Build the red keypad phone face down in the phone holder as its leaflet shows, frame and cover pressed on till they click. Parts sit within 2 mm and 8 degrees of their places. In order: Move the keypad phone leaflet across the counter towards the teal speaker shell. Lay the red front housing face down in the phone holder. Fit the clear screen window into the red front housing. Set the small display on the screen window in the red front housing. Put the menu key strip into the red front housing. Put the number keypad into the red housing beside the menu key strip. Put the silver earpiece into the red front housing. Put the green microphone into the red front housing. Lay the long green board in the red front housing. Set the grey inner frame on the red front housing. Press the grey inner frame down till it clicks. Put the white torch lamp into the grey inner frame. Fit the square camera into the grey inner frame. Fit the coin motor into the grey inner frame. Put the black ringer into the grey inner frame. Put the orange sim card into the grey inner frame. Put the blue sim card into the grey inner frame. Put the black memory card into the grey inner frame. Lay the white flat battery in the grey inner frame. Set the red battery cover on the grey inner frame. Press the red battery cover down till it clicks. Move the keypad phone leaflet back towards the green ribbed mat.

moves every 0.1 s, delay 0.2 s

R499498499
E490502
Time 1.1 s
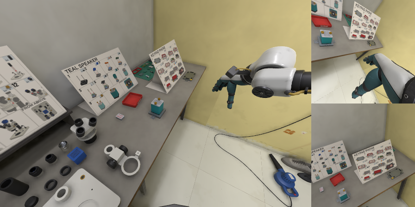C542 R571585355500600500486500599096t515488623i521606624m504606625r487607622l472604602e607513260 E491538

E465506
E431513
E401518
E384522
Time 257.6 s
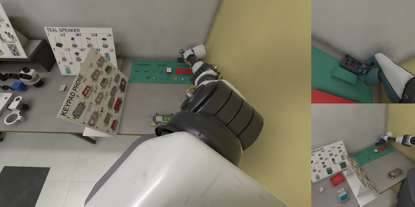C560 R562667439499599513514487598004t515536625i524554626m506555625r490541561l479540555e547595333 E450560

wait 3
Rt501504499i499498499m500499500
Rt501500500i500499500m500499500
Rt500498500i500502500m500502500
Rt500496500i500504500m500504500
Rt500494500i501510500m500507500r500500501l500500501
Ri500509499m500505500r500500502l500500502
Rt500494500i500504499r500499503
Rt499494501i499500500r500500502l500500502
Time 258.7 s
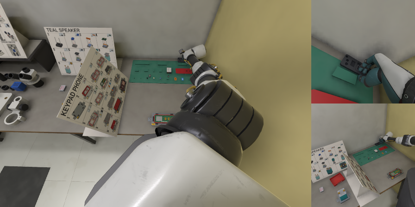C560 R562667439499599513514487598013t515534624i524562626m506561625r490541562l479540556e547595333 E450560

R499499496t499494501r500500502
R499500497r500500502l500499501
Ri500499500l500499501
Rt499495501
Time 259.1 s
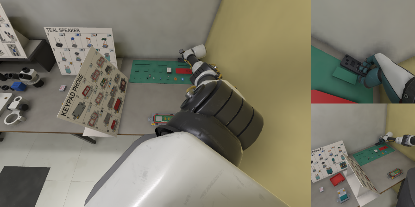C560 R562667439499599513514487598016t515532624i523563626m506562625r490540565l479540558e546595334 E450560

R499501496t499495501
Rl500500501
hold
Rt499495501
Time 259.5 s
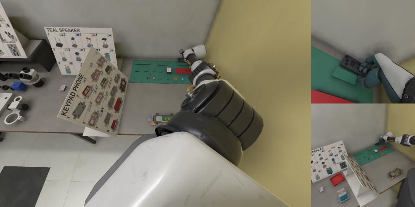C560 R562667440499599513514487598016t515531624i524562625m506562625r490540566l478539560e545595335 E450560

hold
hold
Rt499494502
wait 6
R499501496499500500500
R499501496498500501500
R499500496498500501500t498493501
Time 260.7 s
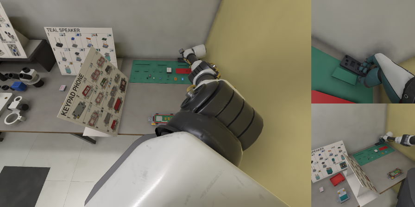C560 R562667440498599512514488598016t515531625i524562625m506562625r490540566l478539560e545594335 E450560

R499500495498499501500
R498500494497499501500
R498499493497500501500
hold
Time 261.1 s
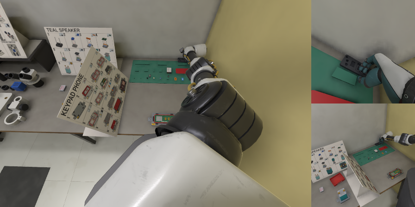C560 R562667439497600509513491599016t515531624i524562625m506562625r490540566l478539560e541591338 E450560

R499499494t499493501
hold
Rt500503500i500495500m500496500
Rt501505500
